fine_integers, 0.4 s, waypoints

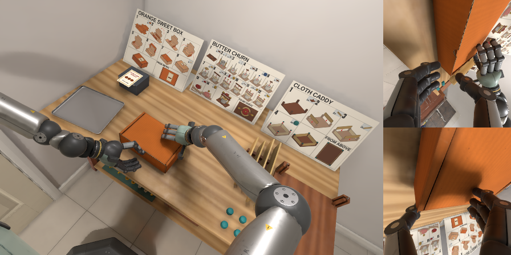R 671 27 80, 30 51 -81, -46 82 34, 93, tips 0 -57 145, 23 57 146, 0 54 147, -23 54 147. L 482 88 95, 57 -59 -58, 70 -2 71, 29, tips 0 26 145, 23 -22 146, 0 -22 146, -23 -22 147. Base. Camera 193 -161 828, 59 17 -79, 49 -85 19
67116,2655,8011,-5451,25853,6322,9331,0,-5747,14478,2303,5673,14586,0,5354,14694,-2303,5371,14684,48211,8849,9508,17584,13013,1429,2944,0,2552,14525,2303,-2162,14650,0,-2162,14641,-2303,-2170,14655,0,0,0

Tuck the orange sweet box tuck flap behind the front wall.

67034,2740,7573,-5467,25784,5808,9195,0,-5589,14507,2303,4889,14759,0,5388,14691,-2303,5368,14676,48266,11971,10853,17593,13000,1400,2816,0,2402,14517,2303,-2206,14641,0,-2212,14619,-2303,-2162,14637,-4,-1,-2
